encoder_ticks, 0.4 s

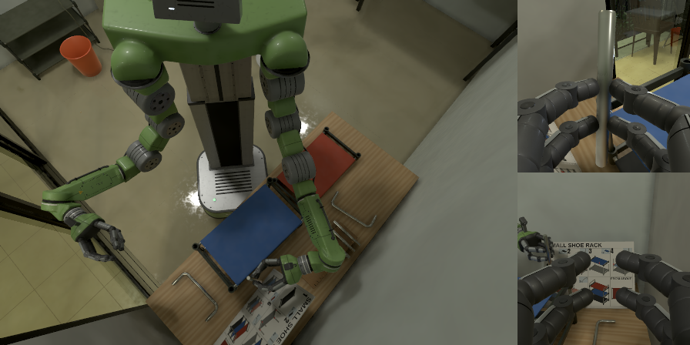R joints 53 -1 39 77 135 -121 67, 512 -357 396, 70 71 0, 71 -70 0, 20, tips 18 -18 147, 18 18 147, -18 18 147, -18 -18 147. L joints 12 19 48 22 112 -112 26, 640 66 280, 16 -95 -25, -98 -13 -14, 6, tips 18 11 146, 18 -11 146, -18 -11 146, -18 11 146. Torso joints 713. Base. Camera 639 39 1303, -34 7 -94, 12 99 3
2654,2041,2486,2930,3583,673,2808,20,18,-18,147,18,18,147,-18,18,147,-18,-18,147,2183,2267,2593,2293,3322,770,2348,6,18,11,146,18,-11,146,-18,-11,146,-18,11,146,713,0,0,2048

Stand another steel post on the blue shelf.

2653,2042,2486,2930,3583,674,2808,20,18,-18,146,18,19,146,-18,19,146,-18,-18,147,2104,2177,2612,2344,3374,990,2317,0,18,-7,138,18,15,133,-18,12,133,-18,-14,133,713,0,0,2048
